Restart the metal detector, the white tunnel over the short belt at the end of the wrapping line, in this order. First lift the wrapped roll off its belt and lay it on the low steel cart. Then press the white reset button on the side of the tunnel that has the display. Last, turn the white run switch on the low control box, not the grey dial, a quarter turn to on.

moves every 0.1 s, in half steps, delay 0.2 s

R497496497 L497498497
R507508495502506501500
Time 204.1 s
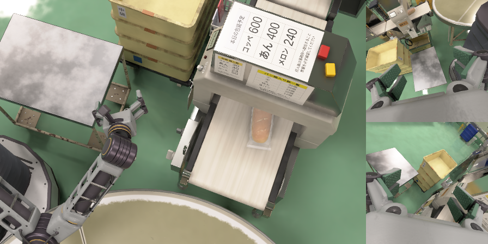C573 R456871381492560580596482522112e399900287 L302867453571567479465507407112e187894445

R525524489502514501500
R543540483504522501500
R556550479506528502500
R566556477506534502500
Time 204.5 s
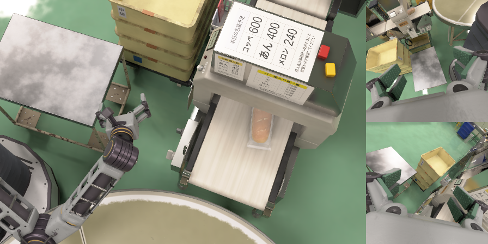C573 R463878379501558582598483510112e396903286 L302867453571567479465507407112e187894445

R572558477506536502500
R575558476506536502500
R576556478507536504500e482516503
R580556479507538504500
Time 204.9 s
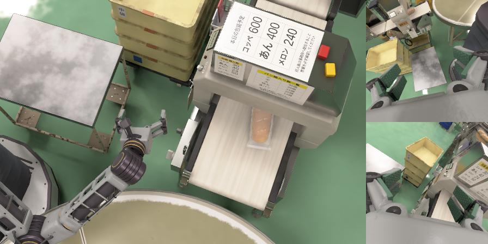C573 R479891374521554581598486484112e390908286 L302867453571567479465507407112e187894445

R582556477505538504500
R583554478505538504500
R585550480506538502500
R586550481506538502500e510508522
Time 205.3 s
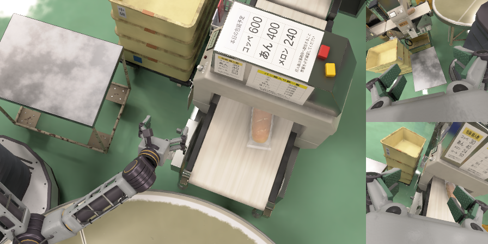C573 R498905369540552575590491458112e388911289 L302867453571567479465507407112e187894445

R589548481506538502500e516504524
R591546482506536502500e524502531
R592542483506536502500e527502536
R589540484506536502500e532500540
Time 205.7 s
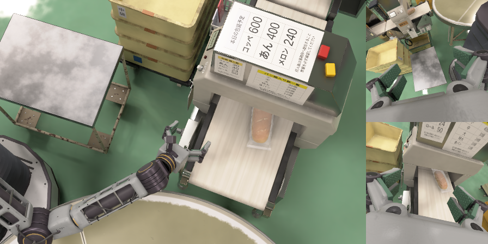C573 R517916365557551564576496435112e392912294 L302867453571567479465507407112e187894445

R584536484504534501500e533496541
R574530486504530501500e532494540
R561520489504526501500e529492537
R539512491503518500500 L496498499
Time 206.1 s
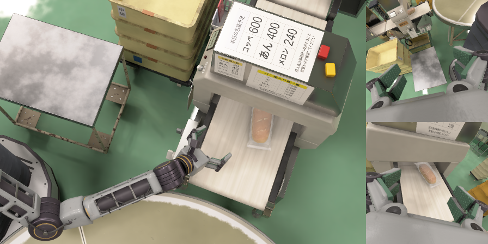C573 R533924362569550553562499421112e399911302 L302867453571567479465507407112e187894445

R515500494
hold
hold
hold
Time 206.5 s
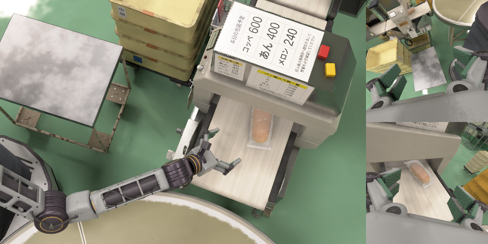C573 R538927361572550548555500417112e401911306 L302867453571567479465507407112e187894445

hold
hold
R498492499
R496490499
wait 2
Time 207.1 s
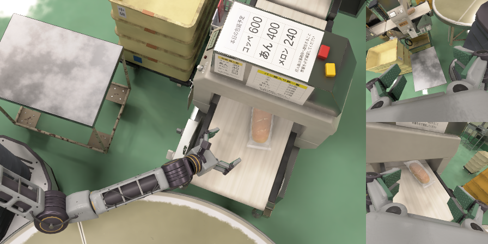C573 R538926361572549548555500417112e401911306 L302867453571567479465507407112e187894445

R498496499
hold
R498504499e504506501 L497506497e503508503
R497518497e503522500 L496520499e503524503
R497536497e502538501 L496536499e504540501
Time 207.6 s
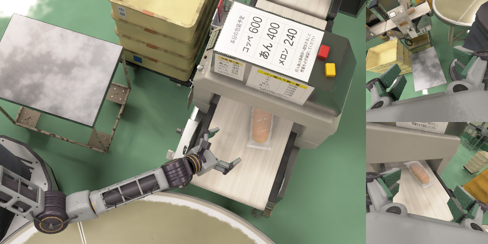C573 R538926361572549548555500417112e401911305 L302867453571567479465507407112e187895445

R497544500e502544504 L498546499e501546498
R497546500e501544506 L498548499e500546497
R497540500e502542504 L497542500e500542500
R497536497e503540503 L496538499e502540501
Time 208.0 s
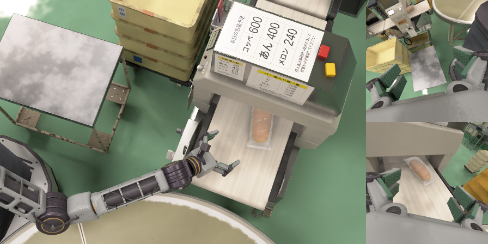C573 R538935361572550548555500417112e401920306 L302876453571567479465507407112e187904444

R497534497e503538503 L497536497e503540503
R498532499e503536503 L497534497e503538503
R498522499e506534499 L497526497e506534508
Re506522499 Le508522509
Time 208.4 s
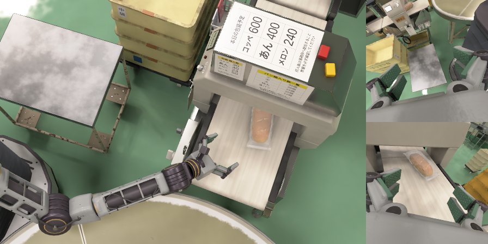C573 R538944361572549548555500417112e401929306 L302885453571567479465507407112e187913444

hold
R497492500
hold
hold
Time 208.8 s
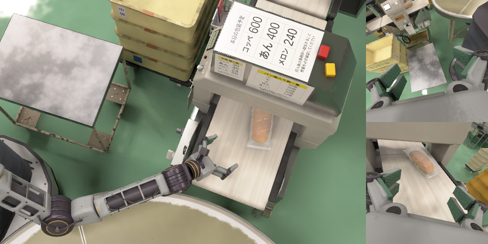C573 R539946361573549548555500417112e401932305 L302888453571567479465507407112e188915446

R512512507500502500464e508504528
R528526516501504498500e515508554
R538534526503506497500
R542536527501508496500
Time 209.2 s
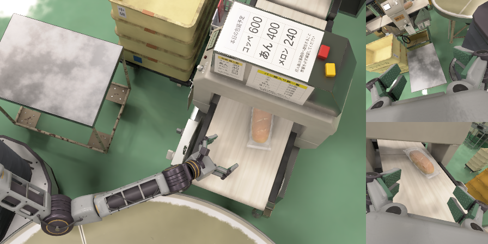C573 R540949362573549547555500416109e403933311 L302888453571567479465507407112e187915445

R545536527501506496500
R547536529503506497500
R543530526 L496498499
R539522525
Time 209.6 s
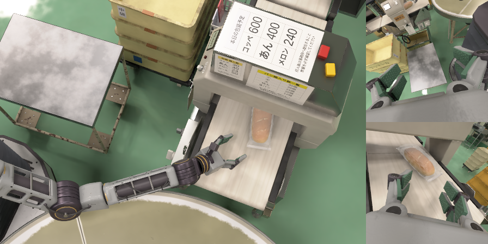C573 R552959369576547545551500414076e410929322 L302888453571567479465507407112e187915445

R536510520
R531506516
R525502513
R518498510
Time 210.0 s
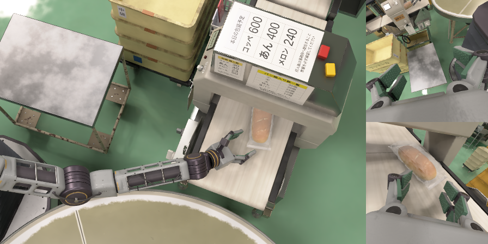C573 R560963374577546545550500413076e418920332 L302888453571567479465507407112e187915445

R507496504
hold
hold
hold
